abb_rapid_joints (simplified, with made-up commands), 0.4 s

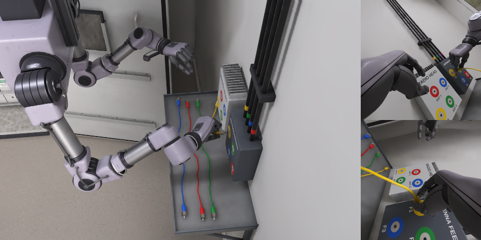R joints 7 16 117 60 -61 -77, 562 -196 211, 73 17 -66, 15 91 40, 3, tips 16 33 124, 21 59 126, 5 45 62, -12 43 56, -28 40 51. L joints -2 -6 130 60 -59 -49, 491 60 276, 58 -60 -55, -34 43 -83, 13, tips 15 -27 125, 22 -66 125, 5 -44 74, -11 -40 66, -27 -37 60. Torso joints 557. Base. Camera 379 -912 1211, 4 62 -79, 100 -9 -1
T_ROB_R: MoveAbsJ [7.5,15.8,117.2,59.7,-61.3,-76.5], v10, fine, tool0;
T_ROB_R: g_MoveTo 3.4;
T_ROB_R: Set_thumb [15.8,33.3,124.4];
T_ROB_R: Set_index [21.5,58.9,125.5];
T_ROB_R: Set_middle [5.0,44.6,62.4];
T_ROB_R: Set_ring [-11.8,42.7,55.5];
T_ROB_R: Set_little [-27.7,40.1,50.8];
T_ROB_L: MoveAbsJ [-1.9,-5.8,130.2,60.4,-59.0,-49.5], v10, fine, tool0;
T_ROB_L: g_MoveTo 13.1;
T_ROB_L: Set_thumb [15.2,-26.7,124.7];
T_ROB_L: Set_index [22.2,-66.0,125.2];
T_ROB_L: Set_middle [5.0,-43.8,74.2];
T_ROB_L: Set_ring [-11.3,-40.1,66.3];
T_ROB_L: Set_little [-27.0,-37.3,59.7];
Set_torso [557.3];
Set_base [0.0,0.0,0.0];

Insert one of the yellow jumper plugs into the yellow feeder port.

T_ROB_R: MoveAbsJ [9.3,16.9,115.4,62.5,-62.8,-77.3], v30, fine, tool0;
T_ROB_R: g_MoveTo 0.0;
T_ROB_R: Set_thumb [18.8,45.2,121.0];
T_ROB_R: Set_index [20.4,47.7,122.2];
T_ROB_R: Set_middle [5.0,44.7,62.3];
T_ROB_R: Set_ring [-11.5,41.8,56.2];
T_ROB_R: Set_little [-27.4,39.8,51.3];
T_ROB_L: g_MoveTo 13.0;
T_ROB_L: Set_thumb [15.3,-26.8,124.8];
T_ROB_L: Set_index [21.9,-66.2,125.2];
T_ROB_L: Set_middle [5.0,-44.1,74.0];
T_ROB_L: Set_ring [-11.3,-40.1,66.4];
T_ROB_L: Set_little [-27.0,-37.3,58.9];
